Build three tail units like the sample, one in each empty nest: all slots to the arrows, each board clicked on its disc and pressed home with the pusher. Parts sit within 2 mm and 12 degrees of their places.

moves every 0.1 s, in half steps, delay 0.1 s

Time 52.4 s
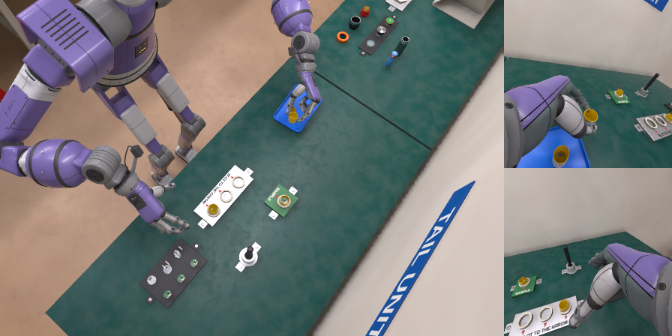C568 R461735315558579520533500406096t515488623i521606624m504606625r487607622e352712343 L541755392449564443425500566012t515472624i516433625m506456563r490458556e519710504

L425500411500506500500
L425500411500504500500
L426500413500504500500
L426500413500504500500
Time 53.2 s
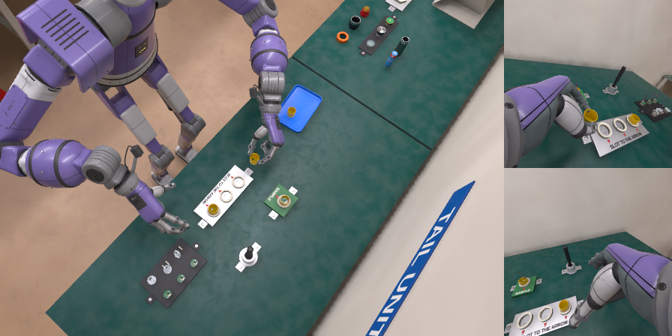C568 R461735315558579520533500406096t515488623i521606624m504606625r487607622e352712343 L510755355445564447431500572012t515472624i516433625m506455563r489457556e514732473

L428512414500504500500
L434530422500506500500
L440546430e464520430
L460550452500502500500
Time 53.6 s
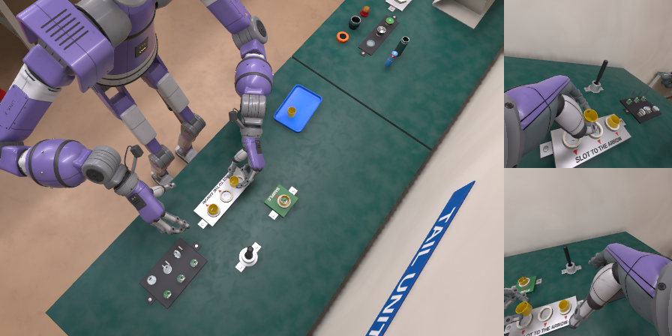C568 R461735315558579520533500406096t515488623i521606624m504606625r487607622e352712343 L494762337442564449434500575012t515472624i516433625m506455563r489457556e507738457

L478542474
L492526491
hold
hold
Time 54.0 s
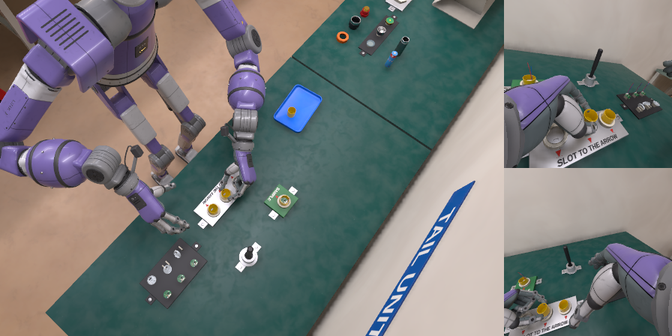C568 R461735315558579520533500406096t515488623i521606624m504606625r487607622e352711343 L493766335442564449434500575012t515472624i516433625m506455563r489457556e504739453

hold
L501500501
hold
L501500501
L501500501
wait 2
L500500500500502500500
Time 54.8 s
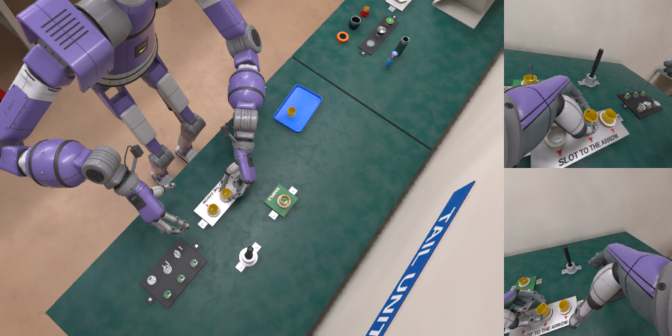C568 R461735315558579520533500406096t515488623i521606624m504606625r487607622e352712343 L493766335442564449434500575012t515472624i516433625m506455563r489457556e504739454

L500504500
L501510501
L500512503
L499512501
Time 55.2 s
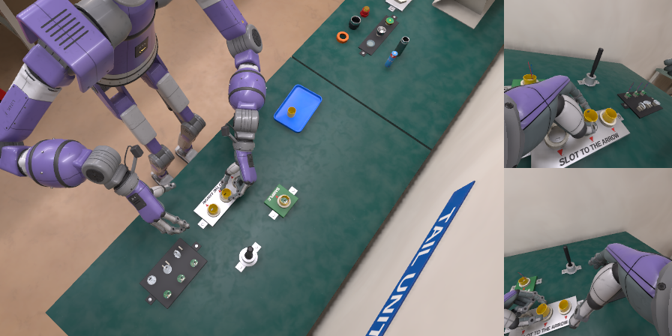C568 R461735315558579520533500406096t515488623i521606624m504606625r487607622e352712343 L493767336442564450434500575012t515472624i516433625m506455563r489457556e504739454

L499512501
L500512500
L500510500
hold
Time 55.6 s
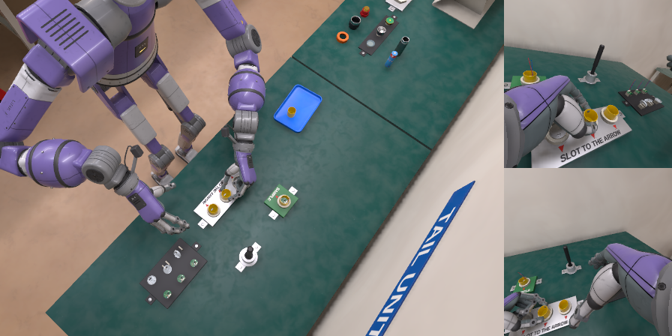C568 R461735315558579520533500406096t515488623i521606624m504606625r487607622e352712343 L493770336442564449434500575012t515472624i516433625m506455563r489457556e504739454

hold
Lt501492498i501508498
Lt500496499i500503499
Lt500501500i500499500
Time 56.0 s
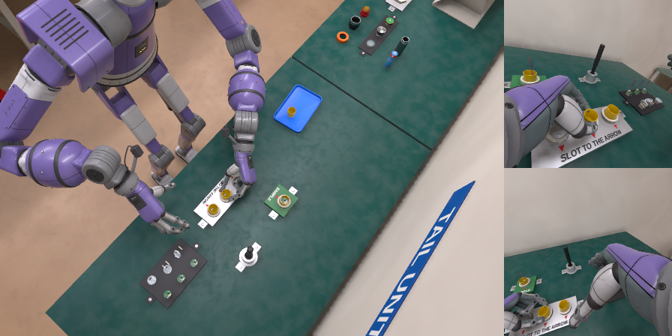C568 R461735315558579520533500406096t515488623i521606624m504606625r487607622e352712343 L493770336442564449434500575013t516472624i515433625m506455563r489457556e504739454

Li500499500
Lt500502500i500499500
Lt500502500i500498500
Lt500504500i500496500
Lt500508500i500493500m500501505r500502504
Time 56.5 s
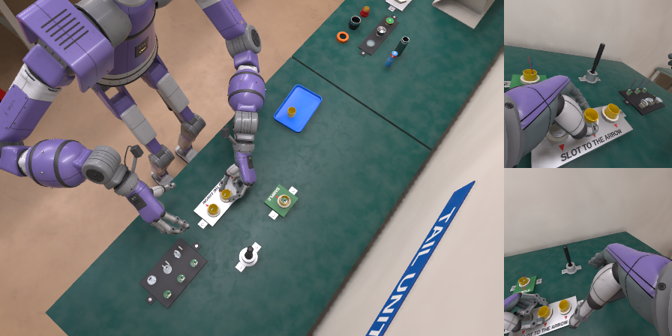C568 R461735315558579520533500406096t515488623i521606624m504606625r487607622e352712343 L493770336442564450434500575017t516475624i516430625m506455563r489457556e504739454

Lm500501506r500501505
Lt499505500m500500506r500500506
Lt499503500m500500506r501501506
Lm500500505
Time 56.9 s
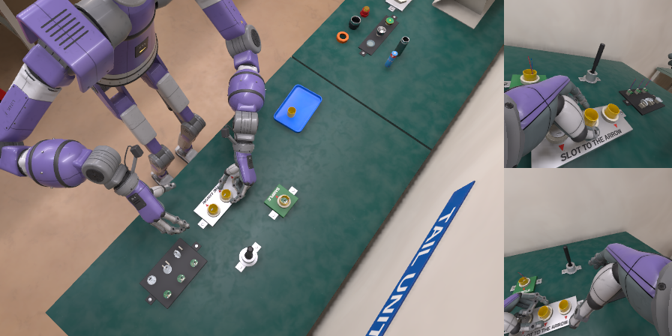C568 R461735315558579520533500406096t515488623i521606624m504606625r487607622e352712343 L493770336442564450434500575027t515482624i515424625m506456569r489458561e504739454

L500498500m500501504r501501503
L503482503500498500500
L507458510501494499500m500500501r500500501
L516444532501476499500
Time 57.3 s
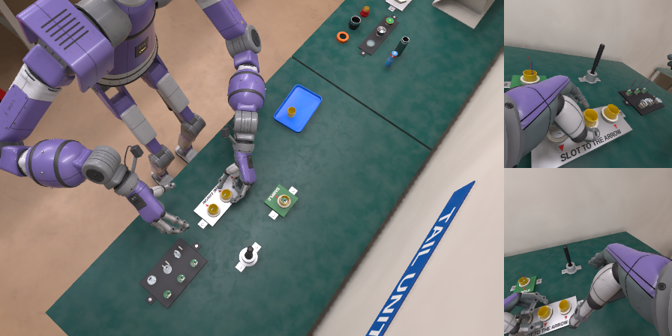C568 R461735315558579520533500406096t515488623i521606624m504606625r487607622e352712343 L493766336443564449433500574027t515483624i515424625m506457574r490459565e504740455

L531436556500452500500
L544446576500436500500
L551462586500430500500
L557480592500428500500e401534549
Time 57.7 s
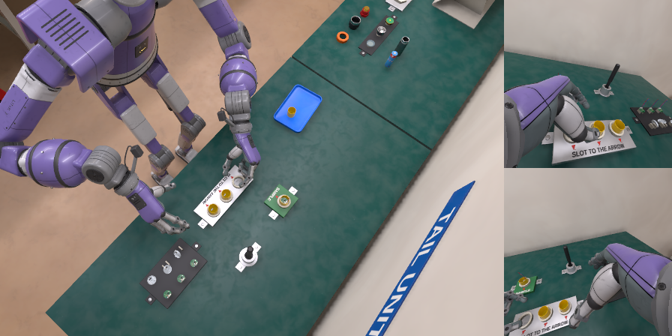C568 R461735315558579520533500406096t515488623i521606624m504606625r487607622e352711343 L502755350468565431409500543028t515483624i515424625m506456574r490460566e489748466

L559494595500428500500e403526542
L561500597500428500500e414516534
L558502597500428500500e437508526
L557502592500428500500e468502519
